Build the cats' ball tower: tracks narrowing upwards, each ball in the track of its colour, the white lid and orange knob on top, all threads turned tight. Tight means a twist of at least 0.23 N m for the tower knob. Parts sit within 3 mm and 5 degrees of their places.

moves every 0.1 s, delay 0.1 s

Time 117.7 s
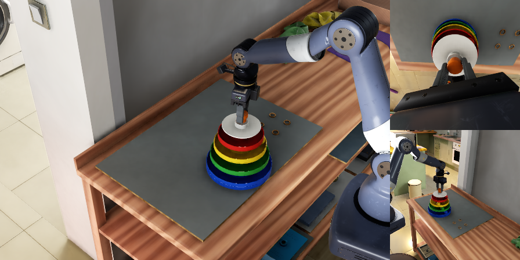C542 R538774565500600500538500593035e597671522

hold
R501500500500500500511
hold
hold
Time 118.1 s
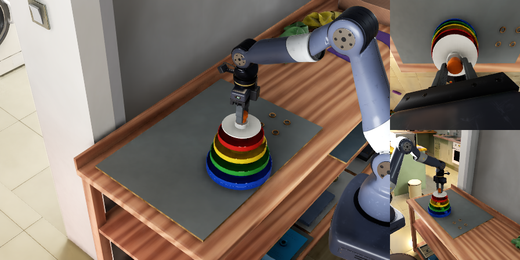C542 R538774565500600500539500592043e597671522

hold
R501499500500496500500
R501499500500476500500
R501499500501456500500
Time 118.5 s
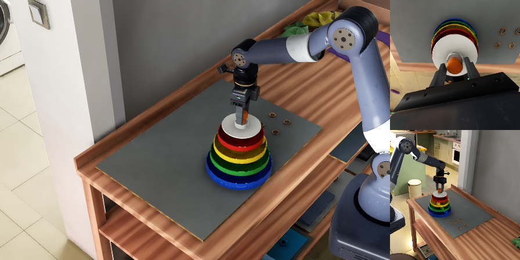C542 R539774565500600500532500595046e596671523

R500499499501447500500
R500499499500445500500
R501499500500445500500
R501499500500445500500
